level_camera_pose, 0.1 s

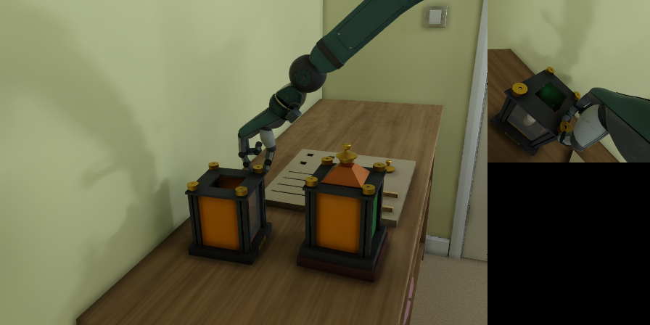R 7 399 932, 0 100 -1, -94 0 35, 9, tips 11 29 124, 20 61 125, 7 44 69. Base. Camera 1353, -2 38 92, 100 6 0
R502600483500600499406500535009t500500500i500500500m500500500 B500500500

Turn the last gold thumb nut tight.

R502600483500600499406500535000t506500500i496501500m500500499
